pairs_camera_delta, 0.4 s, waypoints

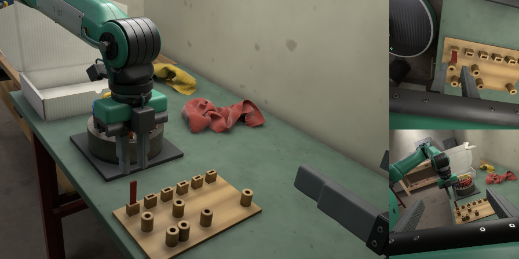R 143 37 331, -51 -40 76, 84 -7 53, 110. L -106 58 653, -4 91 42, 78 -23 58, 24. Camera 496, 9 -87 -48

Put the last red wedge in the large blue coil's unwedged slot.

R: position x=+0 y=+0 z=+0 | L: position x=-8 y=+25 z=+19
